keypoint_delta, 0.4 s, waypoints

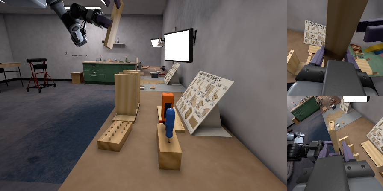R -147 -225 745, 12 49 86, 94 22 -26, 45. L -164 -139 790, 90 35 -27, -21 -22 -95, 64. Base. Camera 1227, 1 28 96, 100 -2 0

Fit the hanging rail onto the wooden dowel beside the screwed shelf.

R500537500 L500537500502501509498497490
